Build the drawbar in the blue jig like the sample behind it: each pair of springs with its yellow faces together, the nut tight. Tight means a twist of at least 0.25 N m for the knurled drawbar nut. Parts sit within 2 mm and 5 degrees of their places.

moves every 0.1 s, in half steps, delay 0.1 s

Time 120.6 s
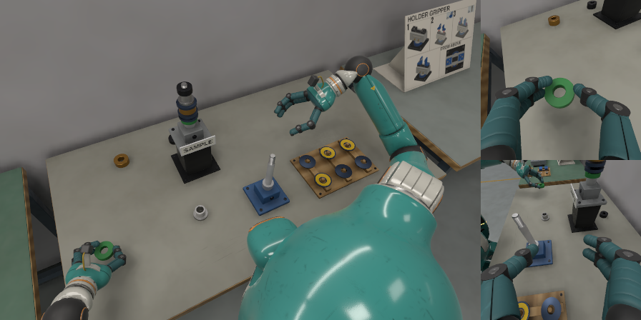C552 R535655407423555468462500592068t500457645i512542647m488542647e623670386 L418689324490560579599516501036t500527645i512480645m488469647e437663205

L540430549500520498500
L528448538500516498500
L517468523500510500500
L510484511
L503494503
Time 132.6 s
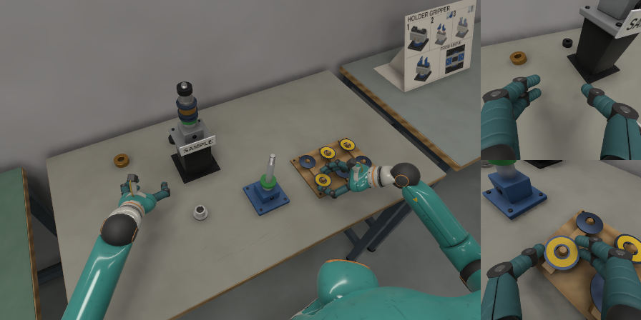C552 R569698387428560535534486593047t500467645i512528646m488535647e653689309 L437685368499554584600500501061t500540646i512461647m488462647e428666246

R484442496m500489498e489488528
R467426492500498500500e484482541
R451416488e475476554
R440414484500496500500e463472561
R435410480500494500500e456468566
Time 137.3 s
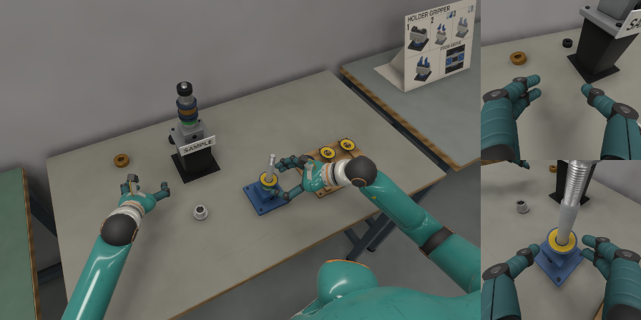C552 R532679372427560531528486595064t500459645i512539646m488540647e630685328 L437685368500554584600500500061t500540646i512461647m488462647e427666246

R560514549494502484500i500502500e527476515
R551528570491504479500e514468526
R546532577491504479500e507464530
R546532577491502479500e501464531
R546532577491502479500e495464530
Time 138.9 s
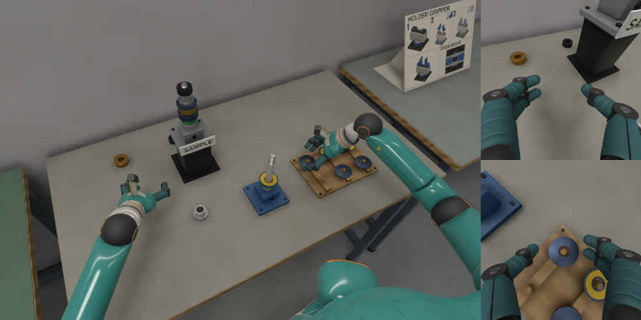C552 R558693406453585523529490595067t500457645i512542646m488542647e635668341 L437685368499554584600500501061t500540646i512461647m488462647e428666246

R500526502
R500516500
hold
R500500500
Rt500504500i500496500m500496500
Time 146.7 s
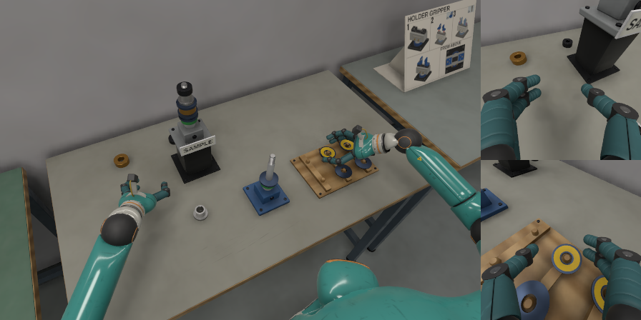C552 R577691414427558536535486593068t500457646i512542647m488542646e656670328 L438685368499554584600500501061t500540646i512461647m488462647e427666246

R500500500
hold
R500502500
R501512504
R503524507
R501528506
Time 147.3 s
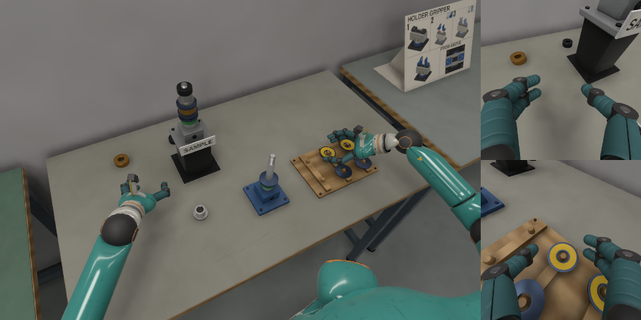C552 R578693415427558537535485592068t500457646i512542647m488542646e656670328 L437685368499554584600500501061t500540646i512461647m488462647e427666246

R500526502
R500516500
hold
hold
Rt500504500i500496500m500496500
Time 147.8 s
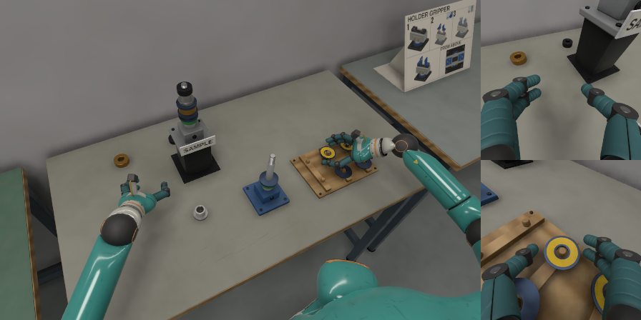C552 R578698416427558537535485592068t500457646i512542647m488542646e655672328 L437685368499554584600500501061t500540646i512461647m488462647e427666246

Rt500512500i500488500m500488500
Ri500488500m500488500
Rt500512500i500488500m500488500
Rt500502499i500499500m500499500
Rt500505498i500500499m500496499
Rt500508498i500498499m500493499
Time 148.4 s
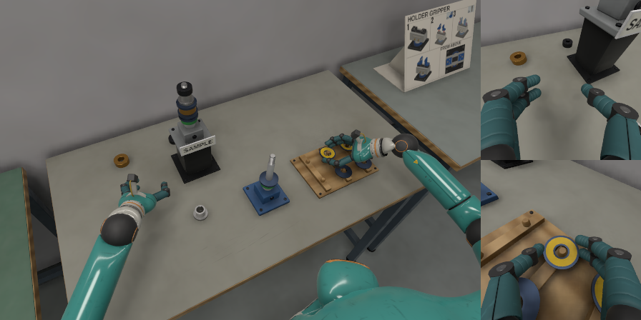C552 R578698416427558537535485592048t500466646i512529647m488535647e655672328 L437685368499554584600500501061t500540646i512461647m488462647e427666246

Ri500497499
R500498500t500509498i500495499m500489498
R500486498m500488498
R499470496
R488452489500498500500t500508499
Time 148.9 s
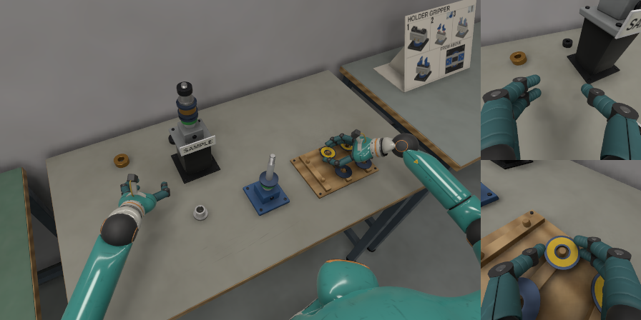C552 R578697416427558537535486592045t500468645i512526645m488536647e655671328 L437685368499554584600500501061t500540646i512461647m488462647e427666246

R472440479
R456434469500498500500e500486510
R442436458
R437436452500496502500
R437436452
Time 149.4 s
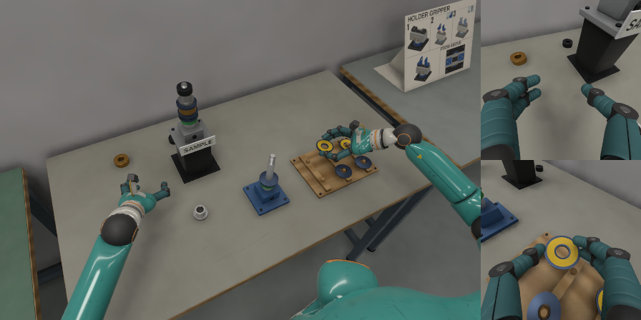C552 R569681409427558536534485593045t500468645i512525645m488536647e656667330 L437685368499554584600500501061t500540646i512461647m488462647e427666246

R437436452500496500500
R437436452500496500500
R437436452500496500500
R437436452498496500500e462482532
R437436452498496500500
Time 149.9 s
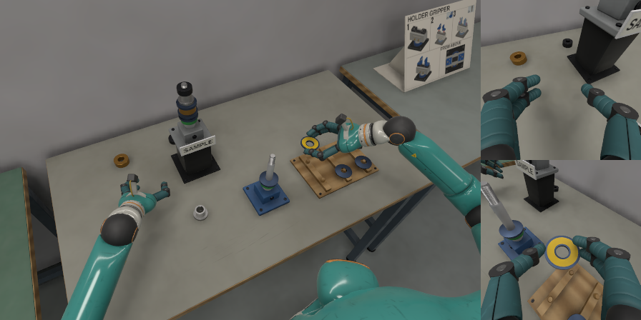C552 R552664395426558534531485594045t500468645i512525645m488536647e651662337 L437685368499554584600500501061t500540646i512461647m488462647e427666246

R437438454500496500500
R437448452
R439462453500498502500
R441484455
R446502458500498500500
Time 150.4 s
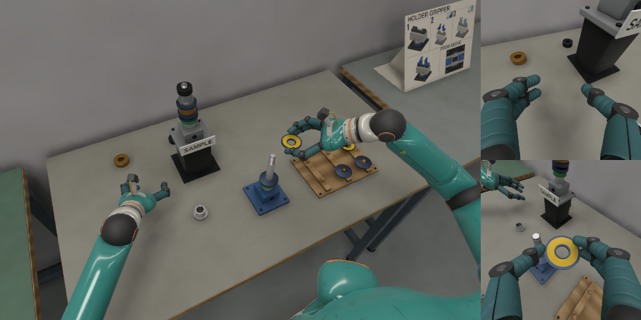C552 R535649382425558532529486595045t500468645i512525645m488536647e639656346 L437685368499554584600500501061t500540646i512461647m488462647e428666246

R459508466
R471508477
R484504488
Re492508498
hold
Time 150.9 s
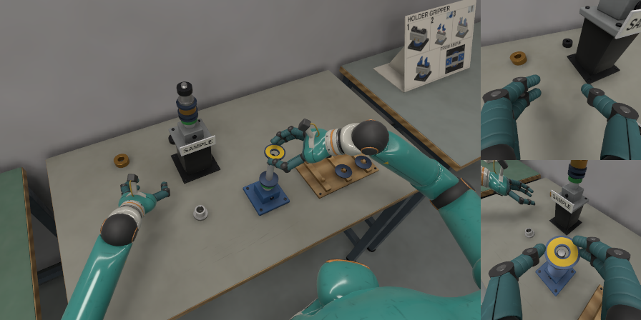C552 R524650374425558531528486595045t500468645i512525645m488536647e631657347 L437685368499554584600500501061t500540646i512461647m488462647e428666246

hold
R498510501
R495522503
R498536501
R500544502
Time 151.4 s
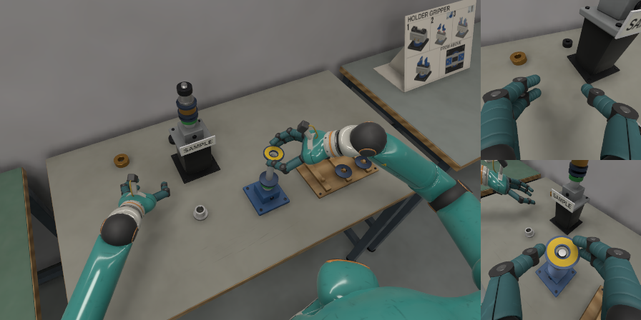C552 R524652375424558531528486595045t500468645i512525645m488536647e630659347 L437685368499554584600500501061t500540646i512461647m488462647e428666246

R500544500
R500542500
R500546500
R500554500
R500560498
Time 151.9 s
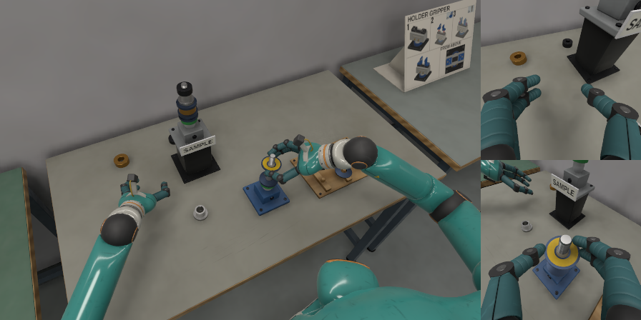C552 R524664375424558531528486595045t500468645i512525645m488536647e633666343 L437685368499554584600500501061t500540646i512461647m488462647e428666246

R500558498
R500546498
R500530500t500505499m500490498
R500514500t500502500m500497500
Rt500499500i500501500m500501500
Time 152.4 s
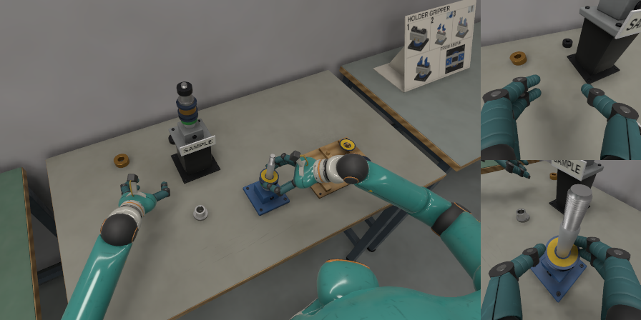C552 R524678375424558531528486595045t500468645i512525645m488536647e635672338 L437685368499554584600500501061t500540646i512461647m488462647e428666246

Rt500498500i500502500m500502500
Rt500497500i500504500m500503500
Rt500496500i500505500m500504500
Rt500493500i500512501m500506500
Rm500503500
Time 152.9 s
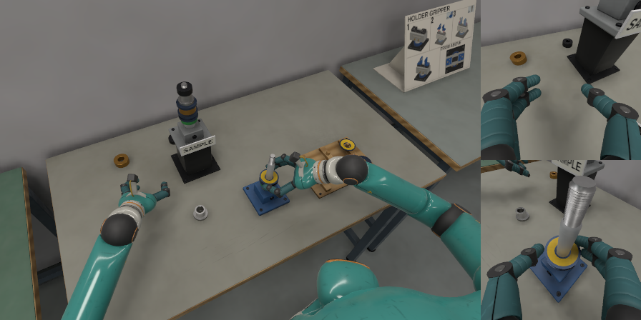C552 R524678375424558531528486595051t500465646i512528645m488539647e635672338 L437685368499554584600500501061t500540646i512461647m488462647e428666246

Ri500509501m500499500
hold
hold
hold
R514496495
R529490488t500497500i500502500m500502499
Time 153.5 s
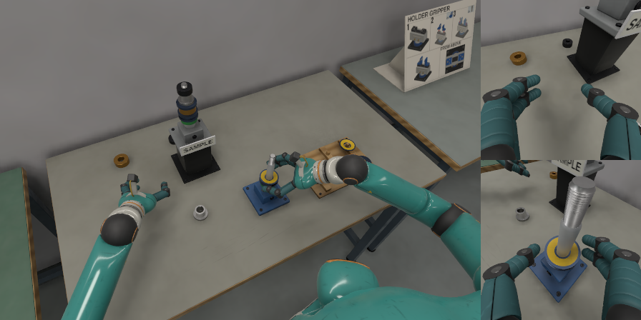C552 R524678375424558531528486595063t500459646i512540647m488540647e635672338 L437685368499554584600500501061t500540646i512461647m488462647e428666246

R554482482500502498500e547496484
R576482481t500498500i500502500e565490478
R588498502496502493500m500501500e573476480
R588516527493502486500e565468487
R587524541492502482500e556464489
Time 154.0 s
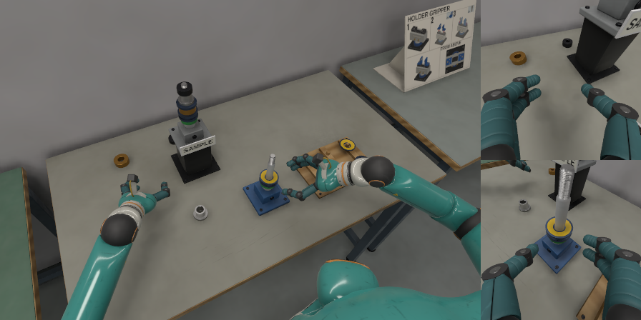C552 R540676372427560531529486595067t500457646i512541647m488542646e649670333 L438685368500554584600500500061t500540646i512461647m488462647e428666246

R584532545492502482500
R583530547492502482500
R585532547492502482500
R585530547492502482500
R583530547492504482500
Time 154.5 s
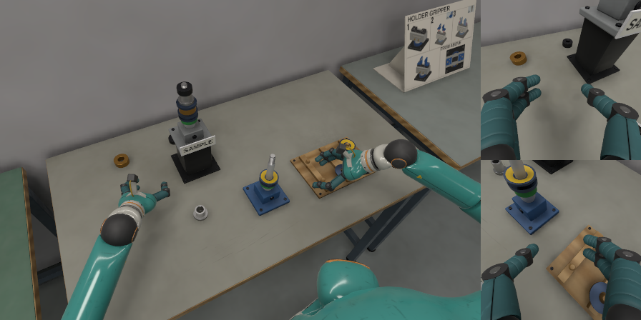C552 R564684384438574528529488595068t500457646i512541647m488542646e662660330 L437685368499554584600500501061t500540646i512461647m488462647e428666246

R582528546494504482500
R575526540494502484500
R557520530495502486500
R536514521498502491500
R516508510
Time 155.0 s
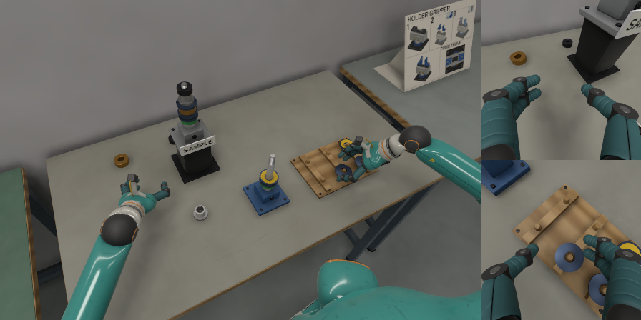C552 R585691395451584524530490595068t500457646i512542647m488542646e667654329 L438685368499554584600500501061t500540646i512461647m488462647e428666246

hold
hold
R501512502
R503524507499500498500
R501530504
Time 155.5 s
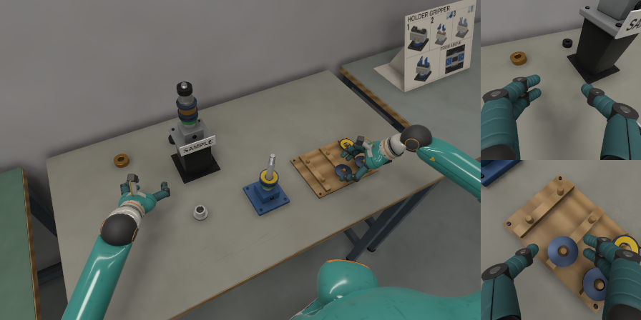C552 R587694397453585524530490595068t500457646i512542647m488542646e667654329 L437685368499554584600500501061t500540646i512461647m488462647e428666246

R500526502500500500500
R500518500
hold
hold
Rt500504500i500496500m500496500
Rt500512500i500488500m500488500
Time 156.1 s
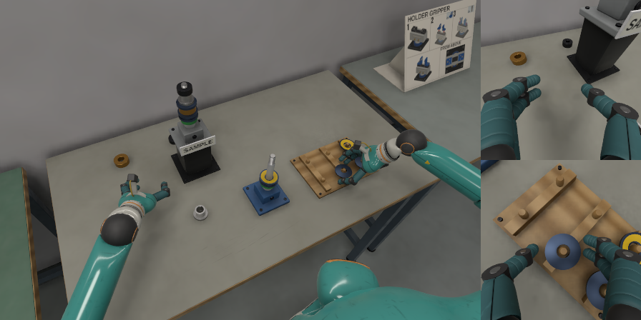C552 R587699397453585524530490595067t500457646i512541647m488542646e666656329 L437685368499554584600500501061t500540646i512461647m488462647e428666246

Rt500512500i500488500m500488500
Rt500512500i500488500m500488500
Rt500502500i500499500m500499500
Rt500505498i500499499m500496499
Rt500508497i500498499m500492498
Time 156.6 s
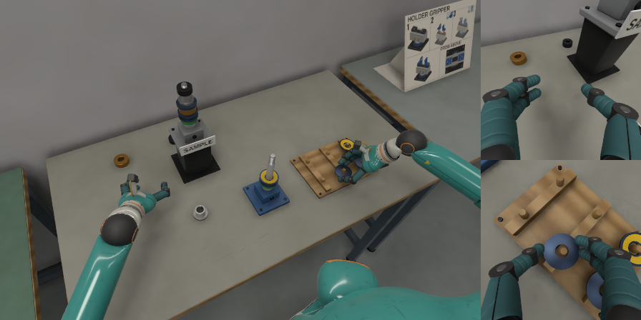C552 R587698397453585524530490595049t500466646i512529647m488535647e666656329 L437685368499554584600500501061t500540646i512461647m488462647e428666246

hold
R500498500t500510498i500495499m500488498
R500486500
R496468499e499494504
R483452494i500498500m500487498
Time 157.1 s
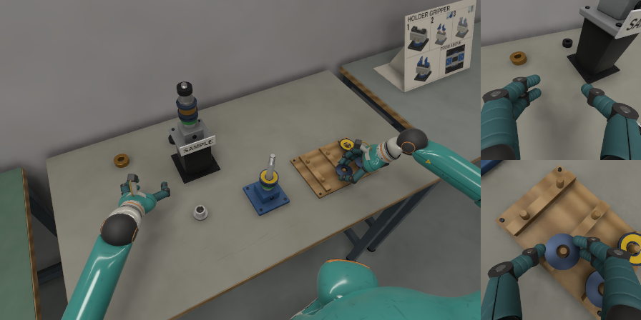C552 R587697397453585524530490595044t500469645i512525645m488535647e666656329 L437685368499554584600500501061t500540646i512461647m488462647e428666246

R468440488
R448434484
R431436478
R424438474
R422436473
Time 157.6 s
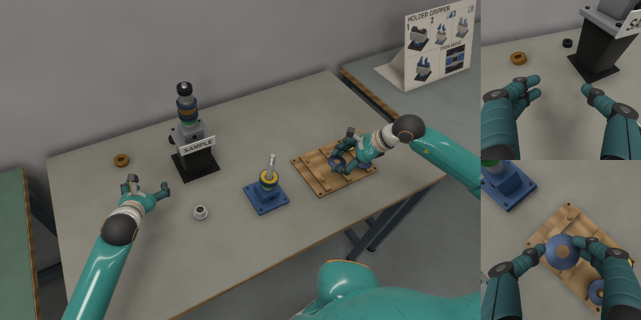C552 R574680393453585524530490595044t500469645i512524645m488535647e661651335 L437685368499554584600500501061t500540646i512461647m488462647e428666246

R424436474500502500500
R424436474
R424436474
R424436476
R424438476e426474534
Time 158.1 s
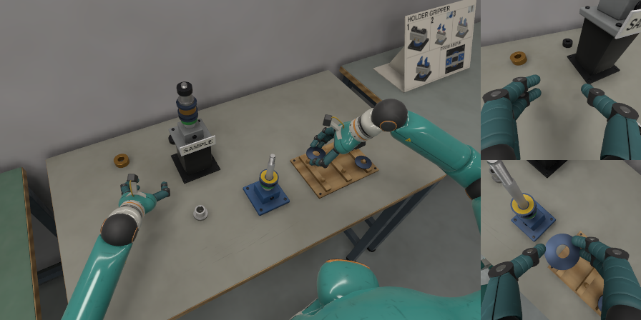C552 R553662385453585524531490595044t500469645i512524645m488535647e646645346 L437685368499554584600500501061t500540646i512461647m488462647e428666246

R424438474
R426448474
R426464474
R430486475
R436502476
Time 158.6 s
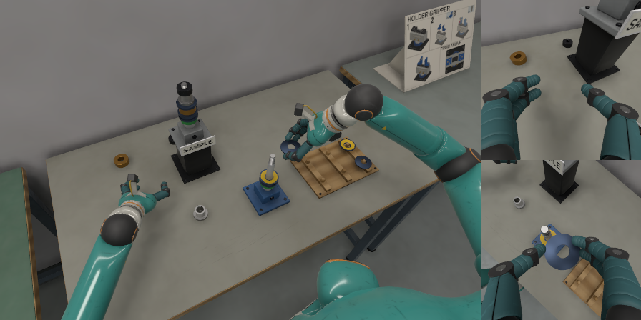C552 R533649378453585524531490595044t500469645i512524645m488535647e626637354 L437685368499554584600500501061t500540646i512461647m488462647e428666246

R449508482
R464506487500502502500
R483504494
R496502499
hold
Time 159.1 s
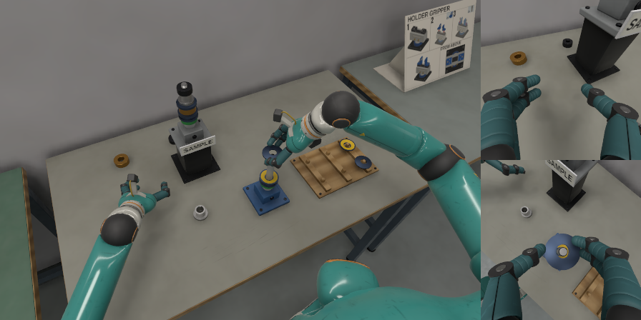C552 R522651375453585524532490594044t500469645i512524645m488535647e616636355 L437685368499554584600500501061t500540646i512461647m488462647e428666246

hold
R502508500
R504520501
R503534503
R502542500
R500546500e505532495
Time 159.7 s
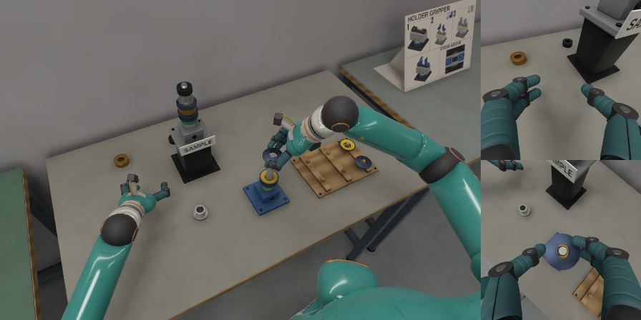C552 R523655375453585525532490594044t500469645i512524645m488535647e617639355 L437685368499554584600500501061t500540646i512461647m488462647e428666246

R500542500e503532495
R500544500
R500544500
R500552498
R500554498
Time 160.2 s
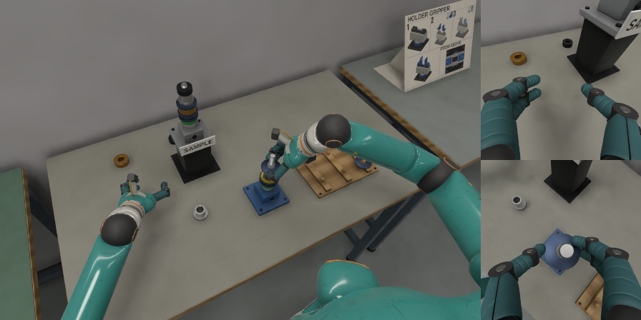C552 R523668375453585524532490594044t500469645i512524645m488535647e619647353 L437685368499554584600500501061t500540646i512461647m488462647e427666246

R500544500
R500528500t500506499m500490498
R500512500t500502500m500497500
Rt500499500i500501500m500501500
Rt500498500i500503500m500502500
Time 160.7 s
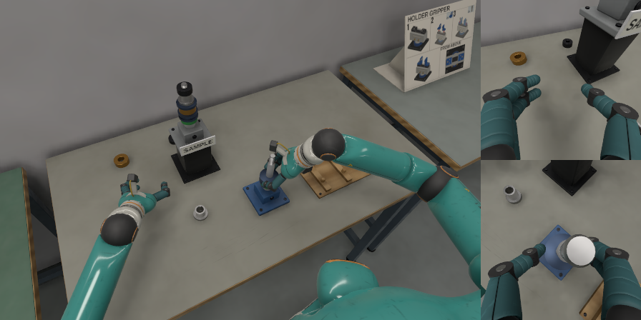C552 R523677375453585525532490594044t500468645i512524645m488536647e621652351 L437685368499554584600500501061t500540646i512461647m488462647e427666246

Rt500497500i500504500m500503500
Rt500496500i500505500m500504500
Rt500493500i500516501m500507500
Ri500518501m500504500
Ri500513501m500499500
